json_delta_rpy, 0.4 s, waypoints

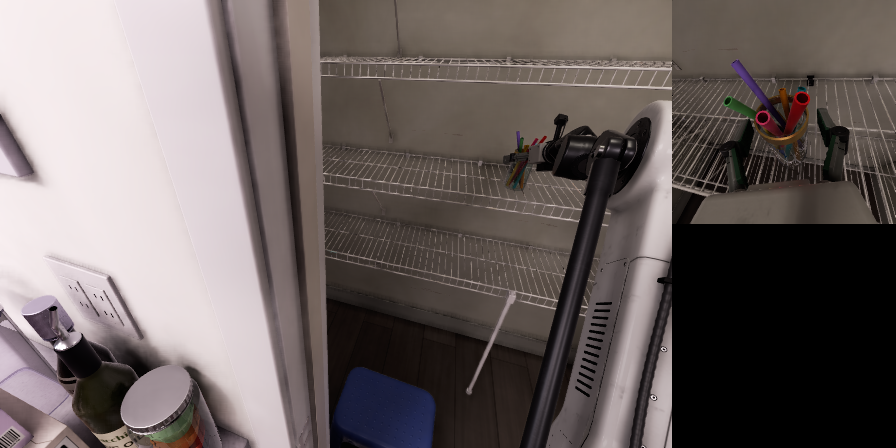R 840 -608 229, 85 -26 -45, -29 -96 1, 91. Base. Head -12 32. Camera 68 181 557, 83 -18 -53, -21 -98 0

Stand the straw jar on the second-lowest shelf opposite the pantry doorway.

{"arm": {"position": {"x": -107.6, "y": 32.5, "z": 29.1}, "grip": 0.72}, "base": {"forward": -0.1, "left": 0.0, "turn_left": 0.0}}
